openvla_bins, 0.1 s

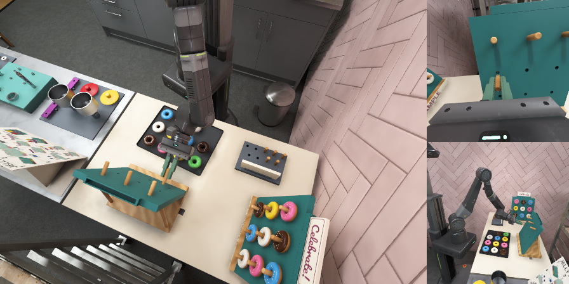R -161 113 716, -35 94 -5, -93 -34 16, 12. Base. Camera 888, -1 -41 -91

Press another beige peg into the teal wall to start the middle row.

128 128 128 128 128 128 0 128 128 128
